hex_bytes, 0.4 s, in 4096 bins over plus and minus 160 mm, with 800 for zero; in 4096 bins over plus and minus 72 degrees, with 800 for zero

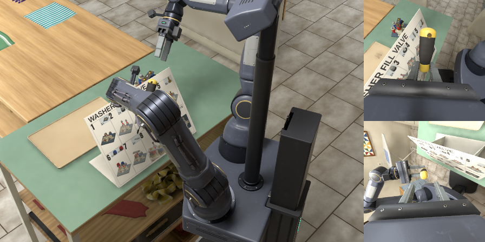R -98 972 1389, -30 69 -66, 29 72 63, 52. L -154 1089 1269, 29 74 61, 91 0 -42, 26. Base. Camera 1383, -2 68 73, 100 2 0

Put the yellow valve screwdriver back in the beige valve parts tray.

8057FF803800800800876800800800800800800FF97DA9036C6
